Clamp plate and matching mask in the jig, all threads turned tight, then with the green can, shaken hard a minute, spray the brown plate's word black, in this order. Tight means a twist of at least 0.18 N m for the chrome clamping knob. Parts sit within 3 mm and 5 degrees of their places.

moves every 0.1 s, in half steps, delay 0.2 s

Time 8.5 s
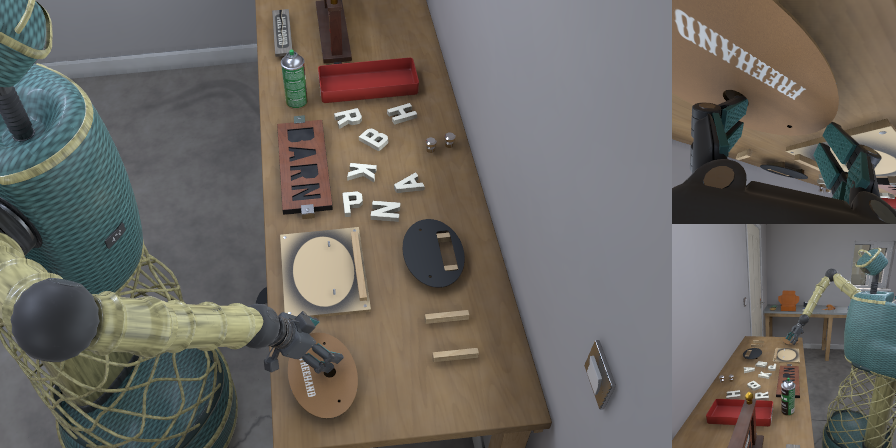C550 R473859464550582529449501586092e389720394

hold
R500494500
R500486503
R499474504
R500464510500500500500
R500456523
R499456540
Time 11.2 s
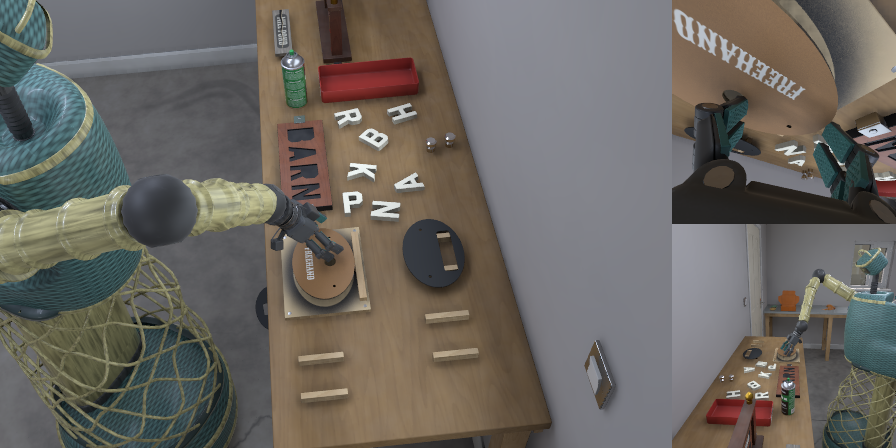C550 R475854536552582523461499592092e418721444

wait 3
R500500500499502502500
R499502502
R499504502
R498504499500500503500
R498504499
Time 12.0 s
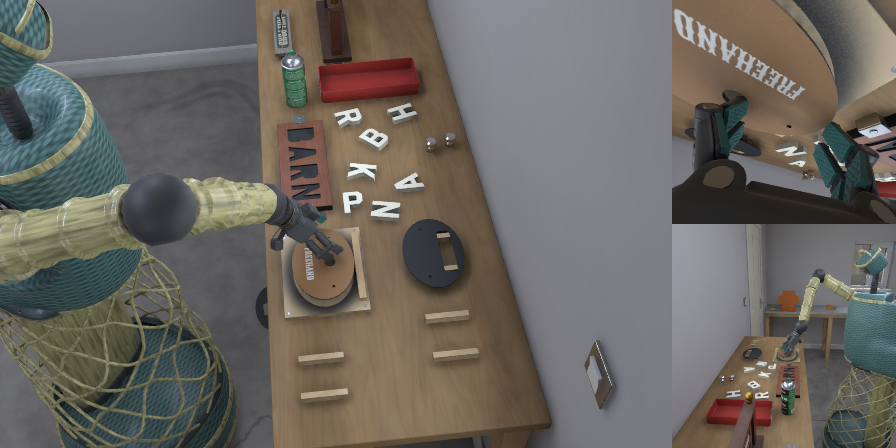C550 R475854536552583523462499592092e418721444

R498506499
R499508502
R500508500
R500508500
R498510499
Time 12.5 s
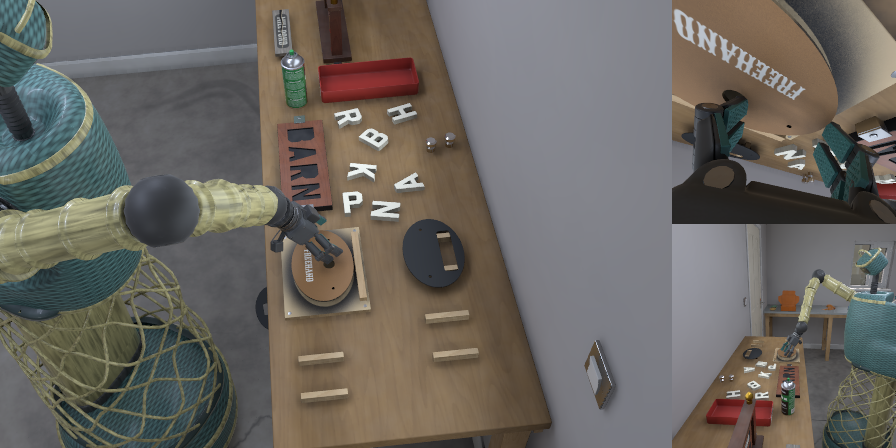C550 R475856536551583523461498592092e418722445

R500496500
hold
hold
hold
hold
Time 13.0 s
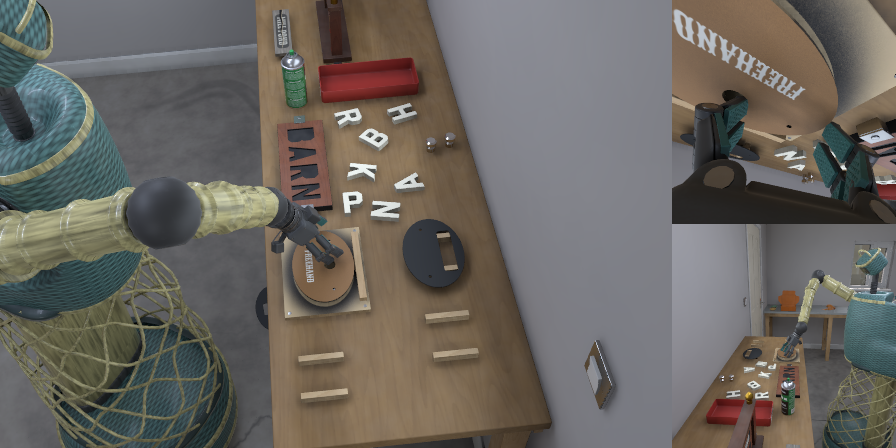C550 R475856536551583523461498592092e418722444

hold
R497496500
R498492499
R500488500
R500486500
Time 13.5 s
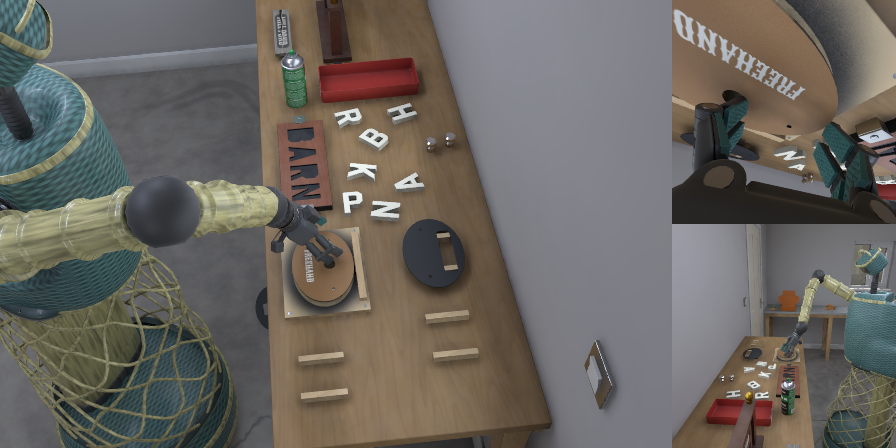C550 R475856536551583523461498592092e418721444

R499488502
R500490500
hold
hold
hold
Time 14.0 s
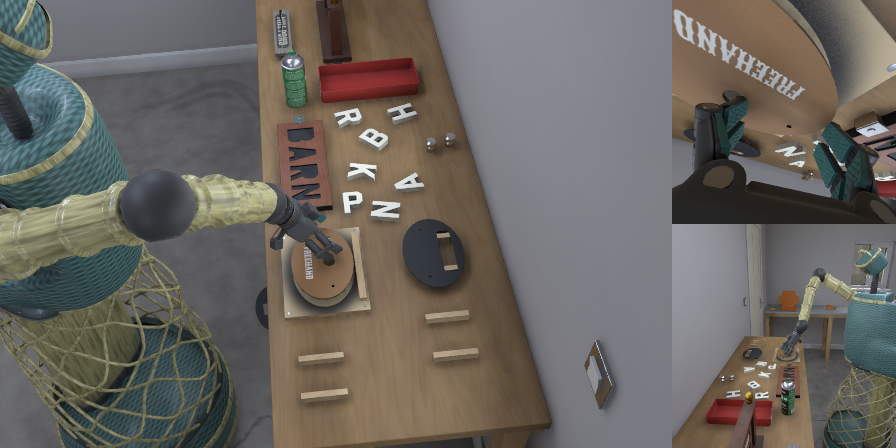C550 R475853536551583523462498592092e417719445

hold
R499502502500500497500
R500504500
R498504499500502497500
R498506499500502497500
R499508502500500497500
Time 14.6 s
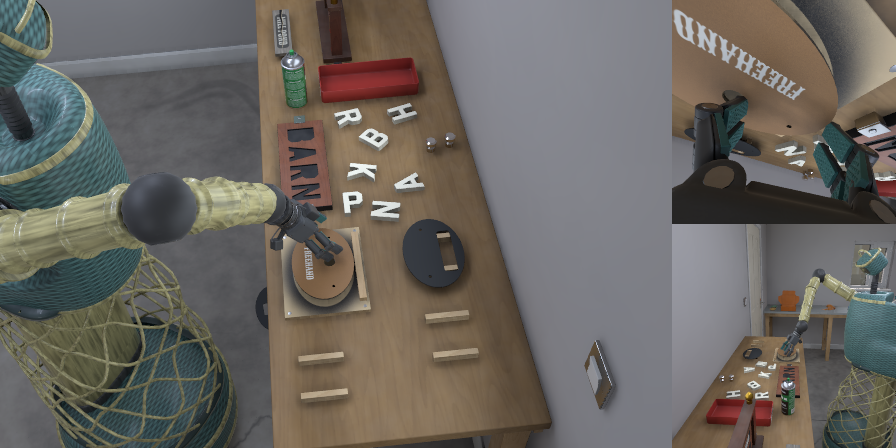C550 R475854536552582523462498593092e418720444

R500508500
R500508500
R497510500
R497510500
R500498500500500500500
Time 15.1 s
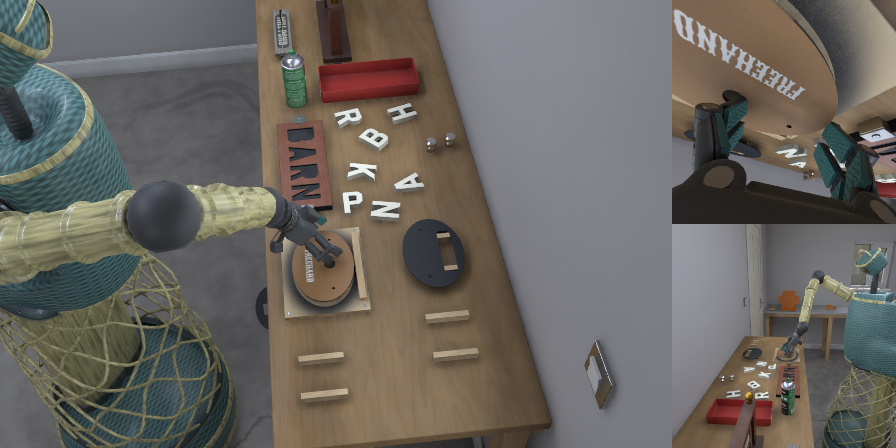C550 R475856536553581523462499592092e419723443

R500496500
hold
hold
hold
hold
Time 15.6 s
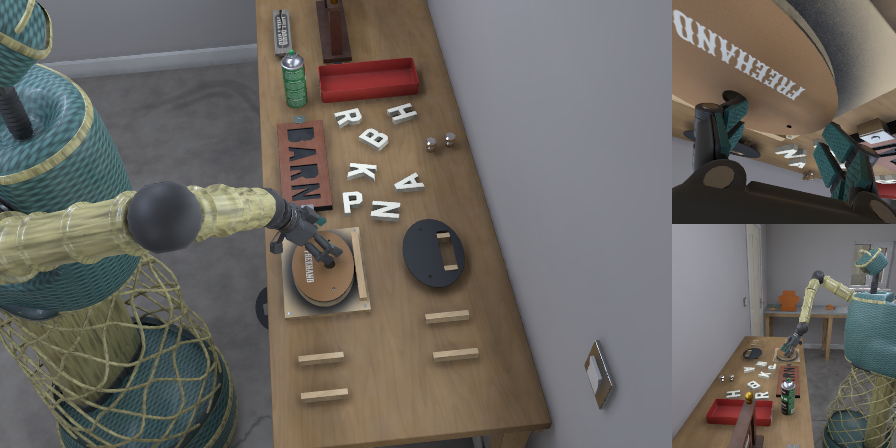C550 R475856536553581523462499592092e419723443

hold
R500496500
R500494500
R500490500
R498488499
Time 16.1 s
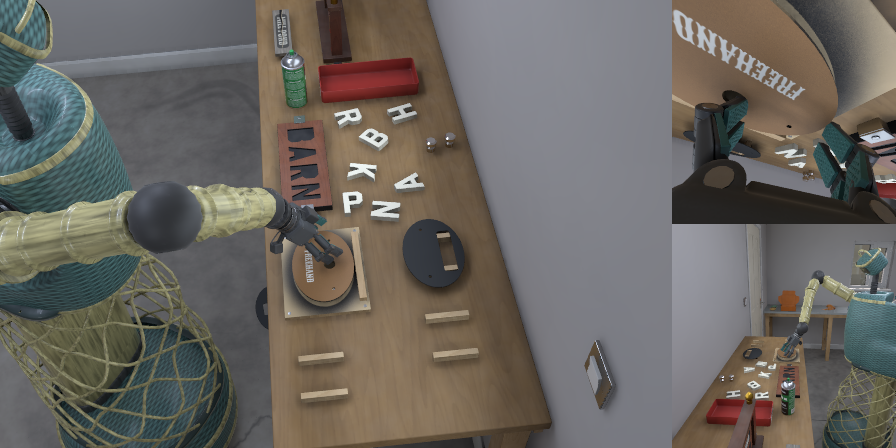C550 R475856536553581523462499592092e419723443

R498488499
R500488500
R500490500
R500494500
hold
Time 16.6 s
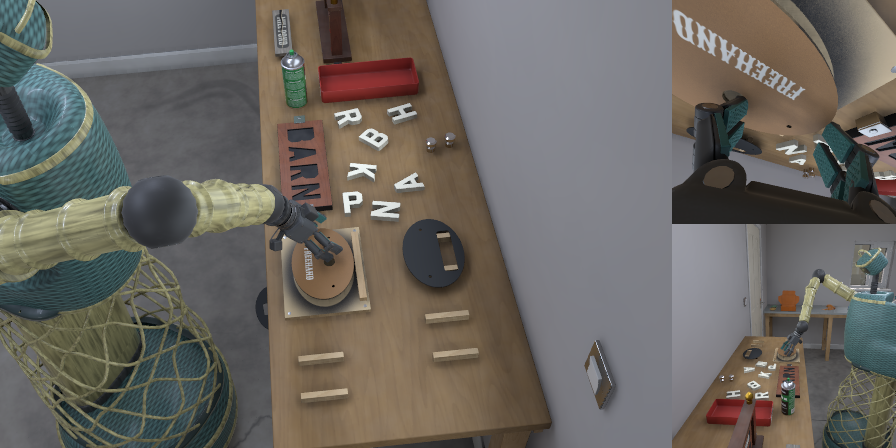C550 R475853536553581523462499592092e417720444

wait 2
R499500502
R499502502
R500506500
R500508500
R500508500
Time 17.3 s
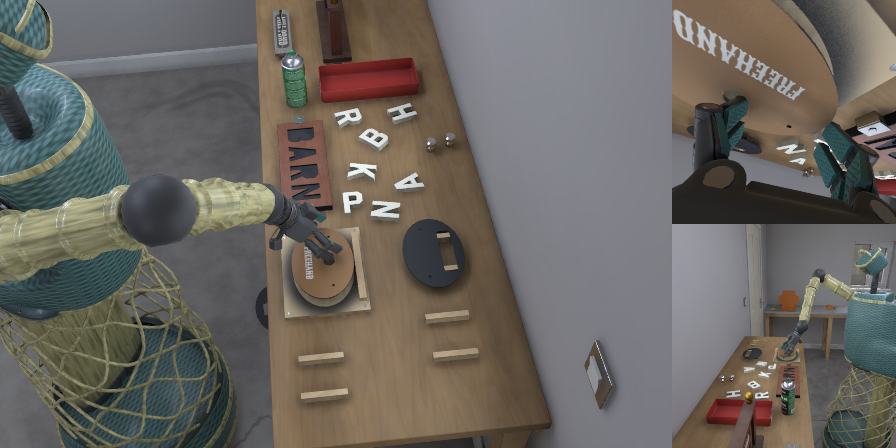C550 R475853536553581523462499592092e418721444

R500506500
R499508502
R499508502
R500510500
R500510500
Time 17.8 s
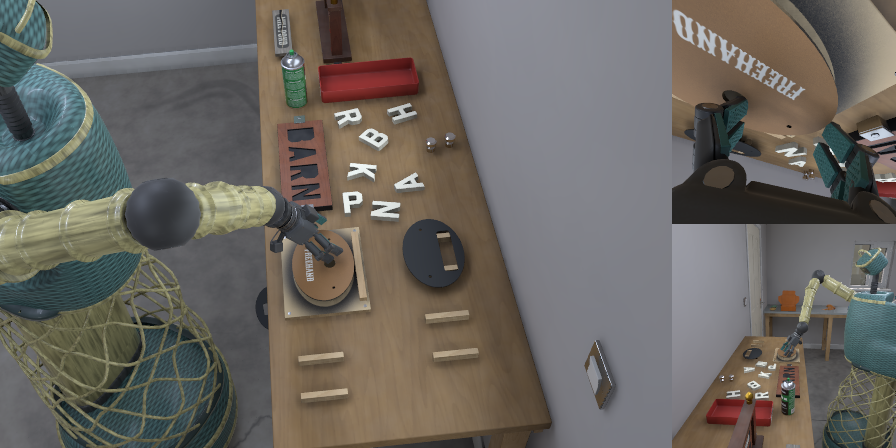C550 R475856536553581523462499592092e419723444

R500510500
R500508500
R500508500
R500508500
R499506502
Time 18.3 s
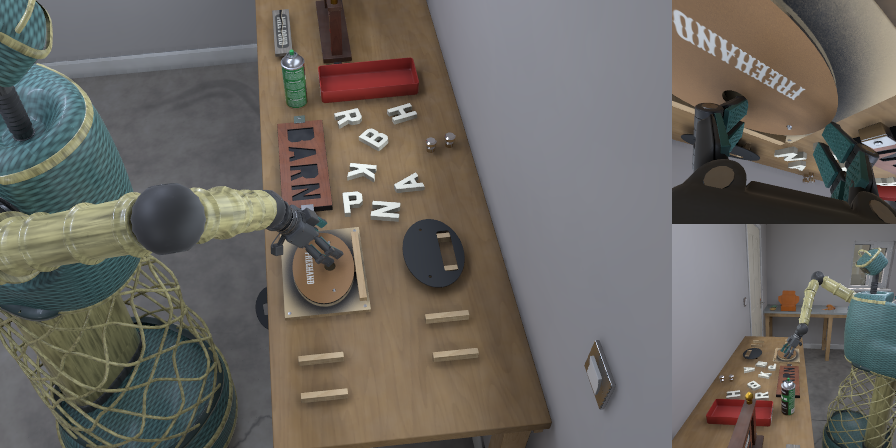C550 R475859536553581523462499592092e420726443

R500506500
R498506499499500502500
R498504499
R500498500500500500500
hold
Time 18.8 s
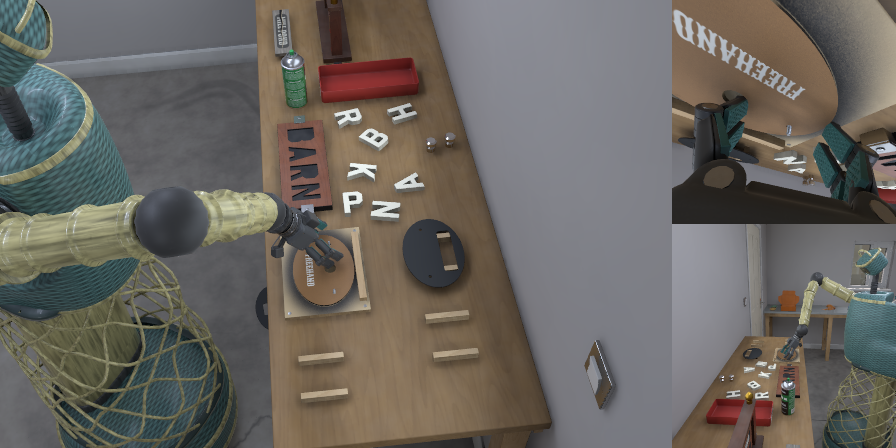C550 R475861536553582523462499592092e421727444

R500500500
hold
hold
hold
R500500500500500500513
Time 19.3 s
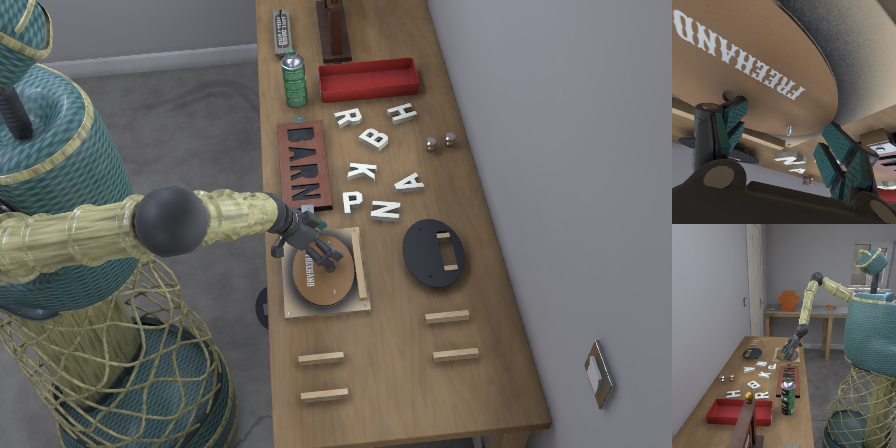C550 R475861536553582523462499592092e421727444

hold
hold
hold
hold
hold
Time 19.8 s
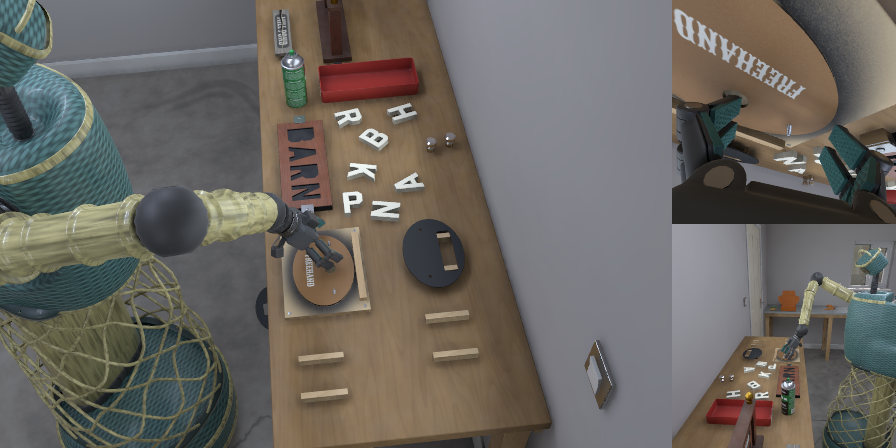C550 R475861536553582523462499592105e421727444

hold
R499494502
R500488500
R500476500
R501466498
R507458491
R516456479
R529460466
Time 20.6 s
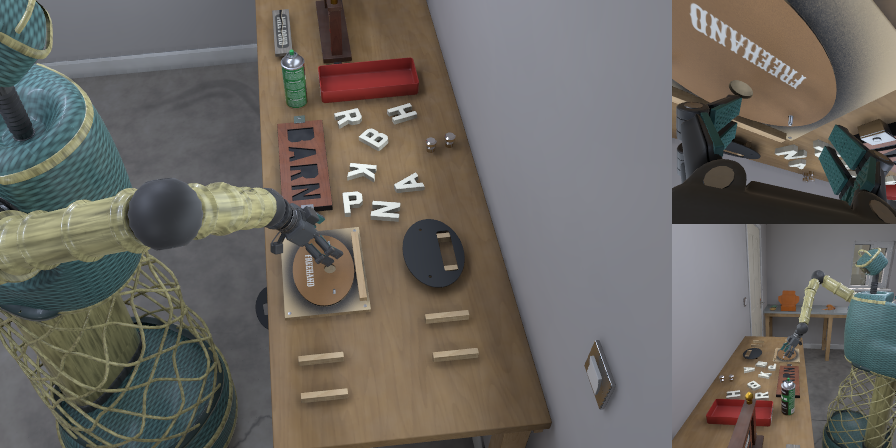C550 R475855536553582523462499592105e417720444

R536466457e474464485
R536474457e478474486
R531480463
R518488476
R510494487
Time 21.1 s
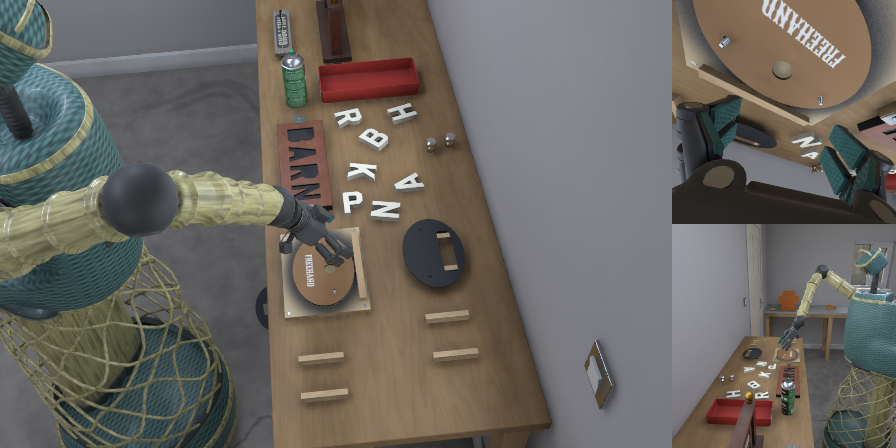C550 R483845526553582523462499592105e411711442

hold
hold
hold
B500500504
R500500500 B500500516
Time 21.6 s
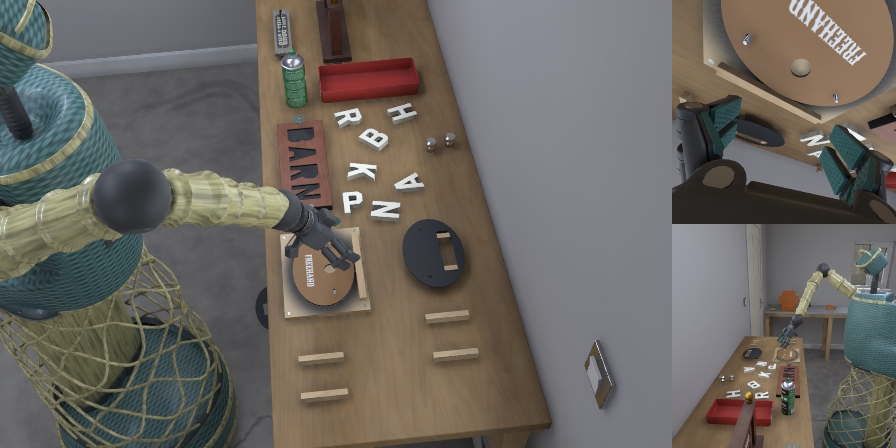C550 R485844523553582523462499592105e410710442

B500500533
R502500504 B500500549
R501500506 B500500560
R501500506 B500500565
B500500565
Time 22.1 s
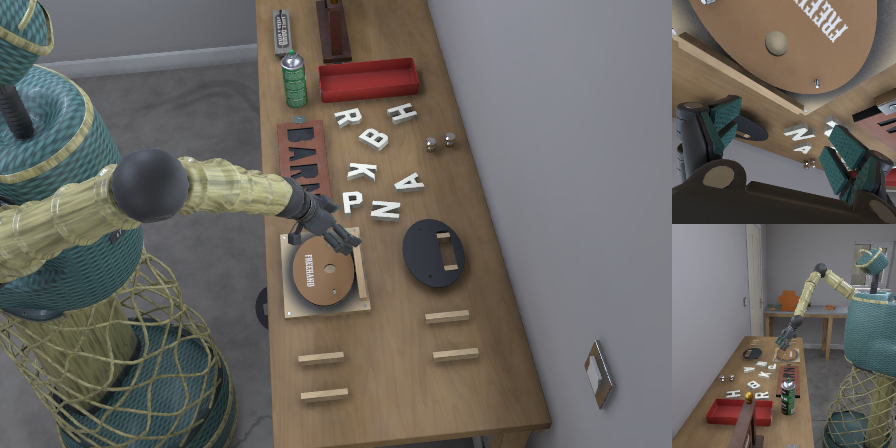C550 R485844542550582529451499587105e421710455

B500500561
B500500551
B500500537
R498498496 B500500519
hold
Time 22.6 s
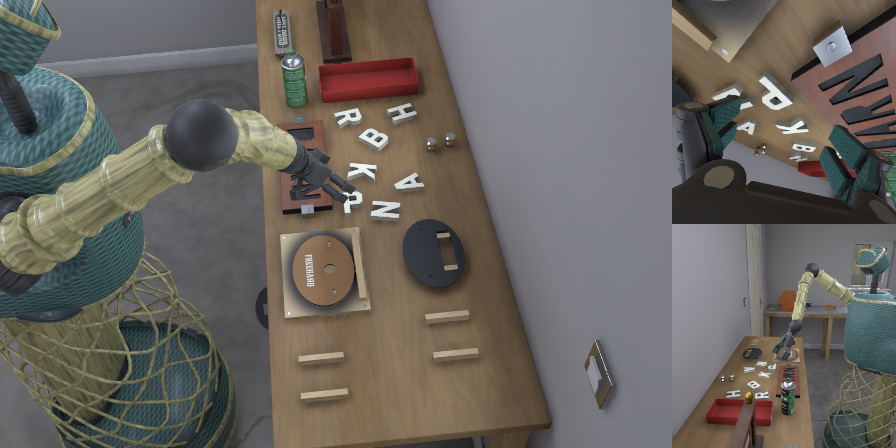C550 R479844579543582539434499575105e434710479

R501500496
R501500498
hold
hold
hold
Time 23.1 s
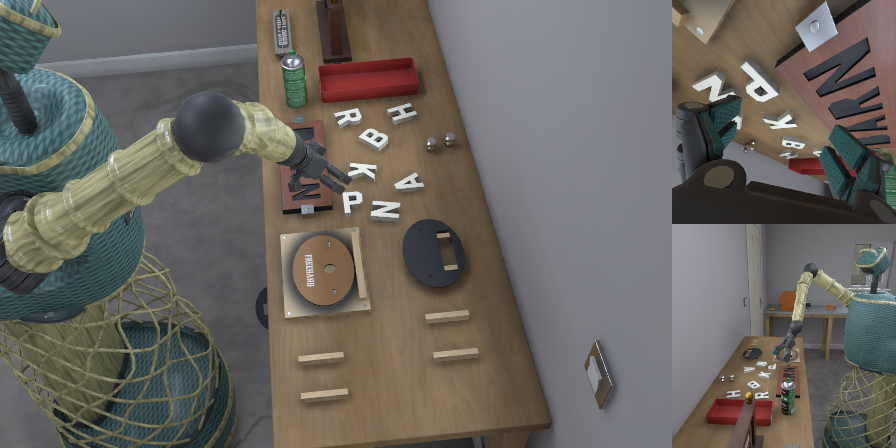C550 R478844581542582540432499574105e435710479

R506496495500504500460
R517492491499508502460
R536486480496518505460
R550486471495528506460
R564486463494538508476e470468548
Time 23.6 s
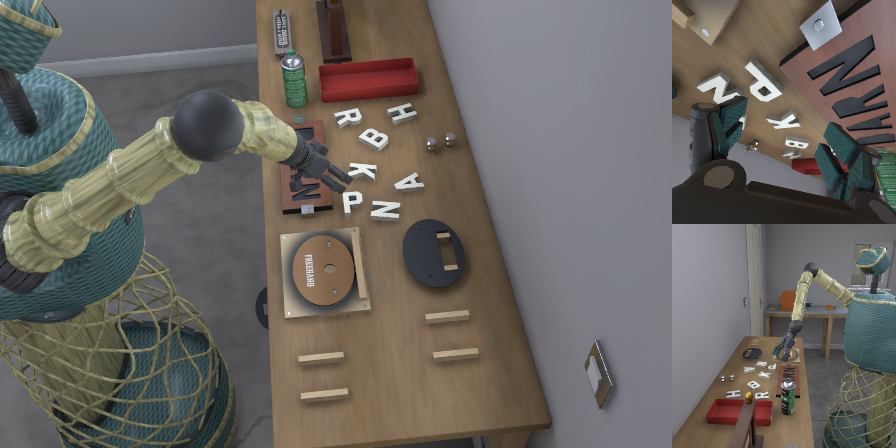C550 R480843580543582537436499577071e432706482

R570490458491546511500e481482544
R572492460493552512500e499502524
R565496462495554514500
R561500464496554515500
R557500466497554513500
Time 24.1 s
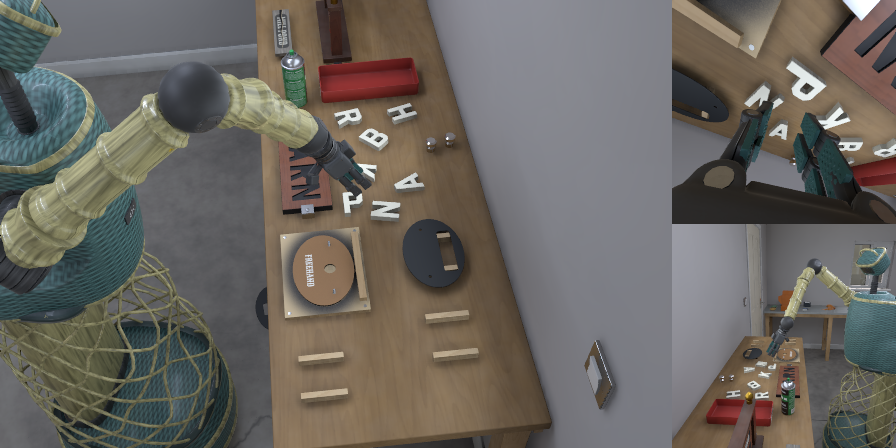C550 R498840569545588515471499596039e430704489

R553500468500552510500
R552500469504552508500
R552502469508552506500e520528498
R552502469509552505500e518528496
R550502471512550504500
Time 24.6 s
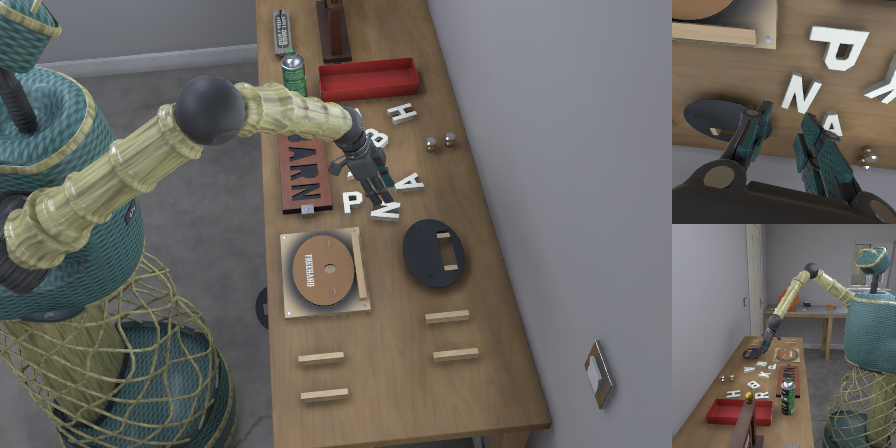C550 R513840560537593496521496598039e436712489

R548500474512548504500
R549502472514550505500
R550504471514550508500
R552506469513548513500
R553504470513548515500
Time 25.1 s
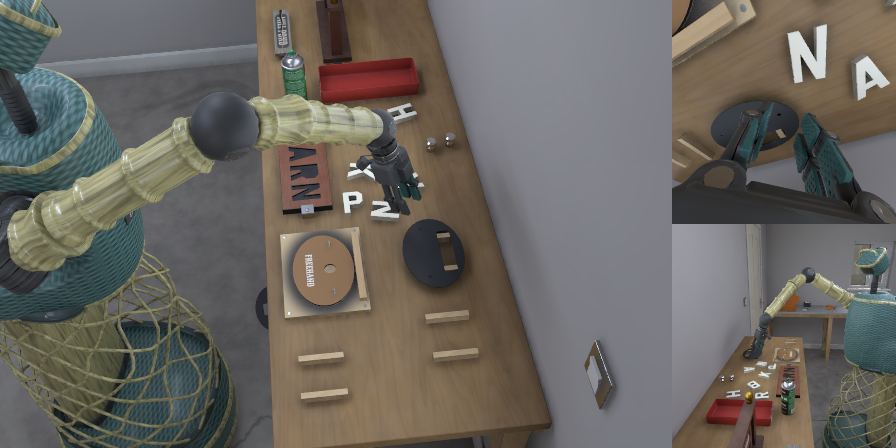C550 R526841552528596491564488576039e441720486

R553506470512548517500e534564479
R557508469511546519500
R561512467509544517500
R563512465509542515500
R559516467507536511500
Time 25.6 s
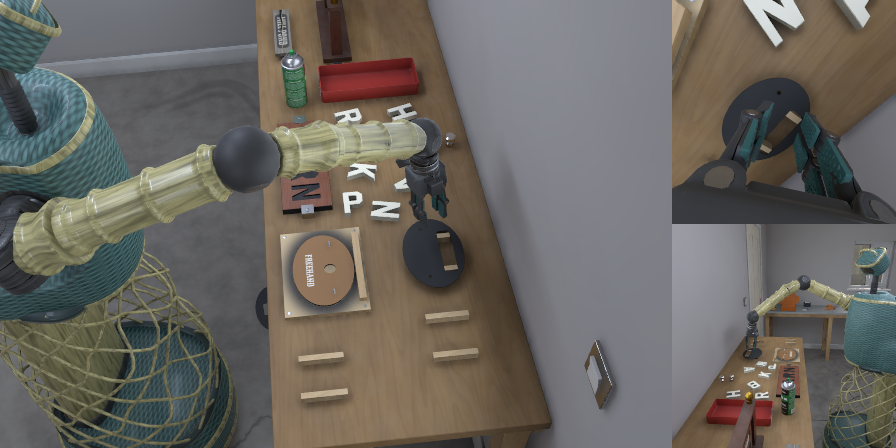C550 R541843543509599495592494539039e450738481

R553518470507530508500
R539518479505520504500
R523512487503510500500
R509504495501504498500
hold
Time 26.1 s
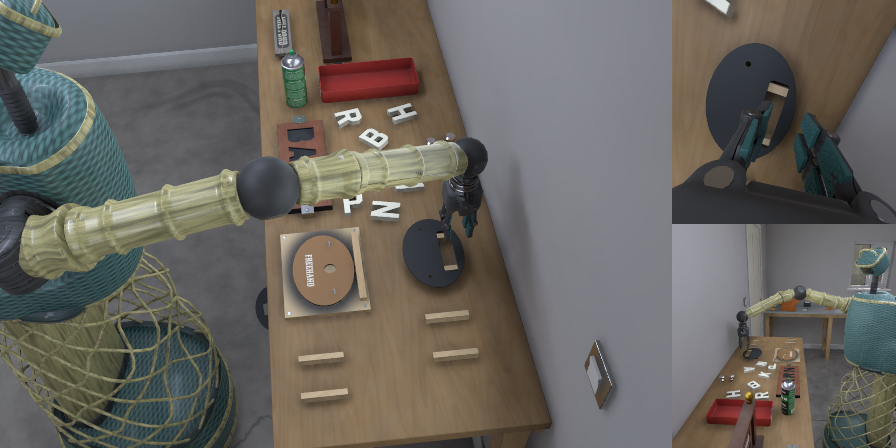C550 R555847535499600500599501512039e454753482

hold
R499500502498500499500
R499500502
hold
hold
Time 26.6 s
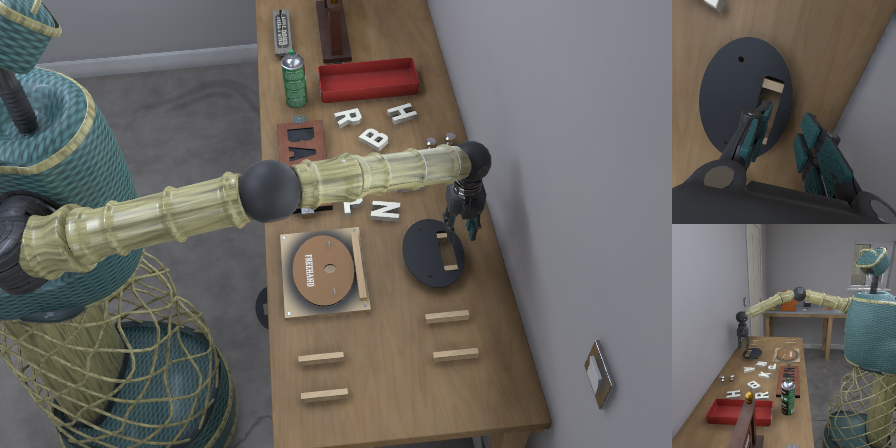C550 R556848535500600500599500511039e454753483

hold
R500506497
R499514494
R499528489500502500500
R498536486
R499536489
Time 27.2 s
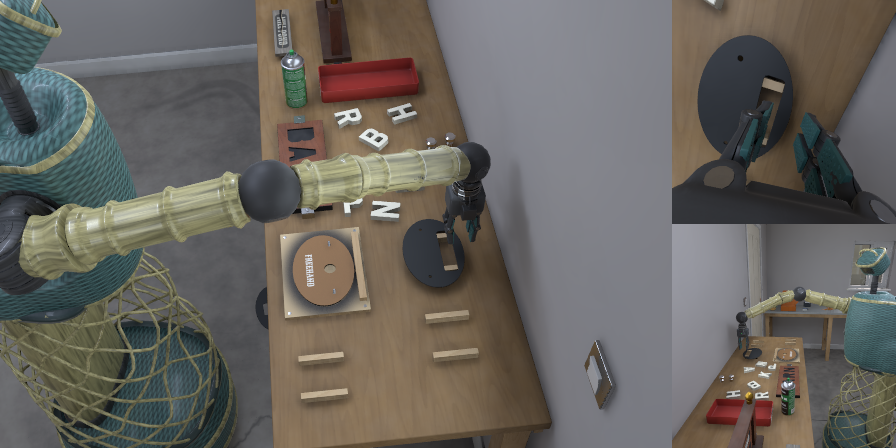C550 R556850534500600500599500511039e455754482

R501530493
R500526497
R498520499
R500514500
R500508500
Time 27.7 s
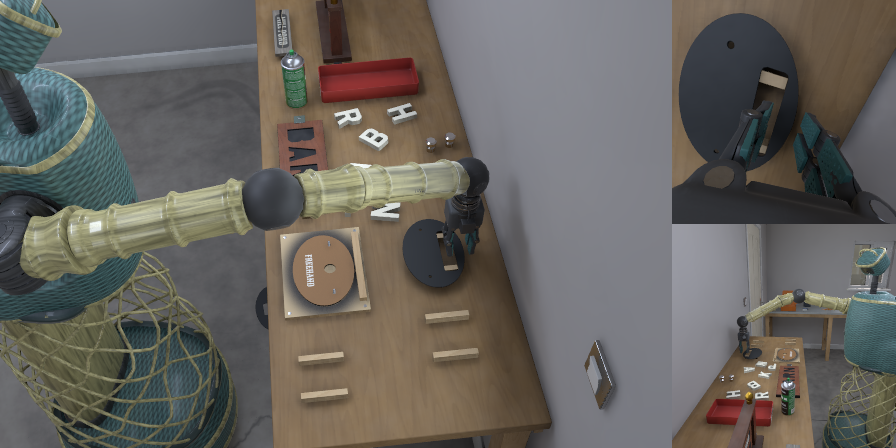C550 R555858532500600500599500510039e456758481

R499504502
hold
R500500500500500500472
hold
hold
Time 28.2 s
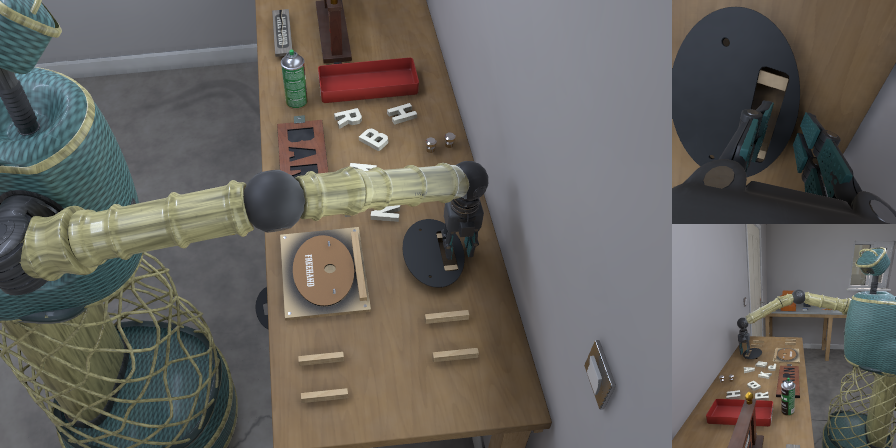C550 R555860532500600500599500510039e456759482

hold
hold
hold
Re501508486
R499500502e505522471
Re504528465
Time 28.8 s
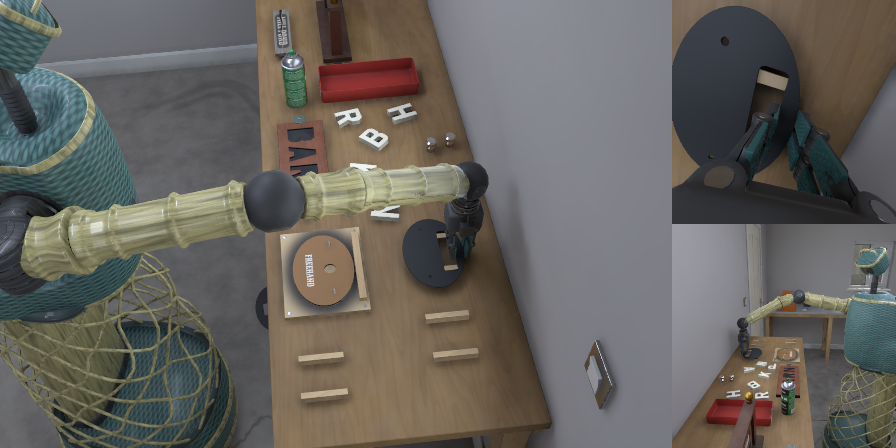C550 R555860532500600500599500510022e456760481

Re505530468
Re505534468
R499498502e505536468
Re505540471
Re504540475
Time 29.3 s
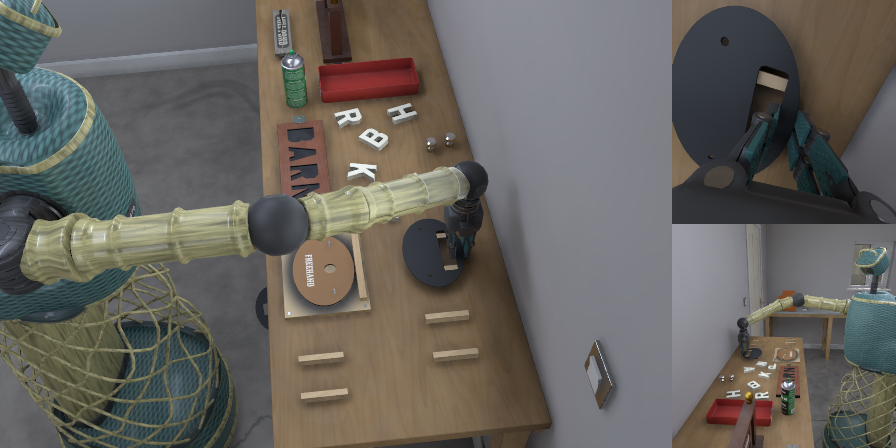C550 R555860532500600500599500510022e457768472

Re503542477
Re502542478
Re502542484
hold
hold
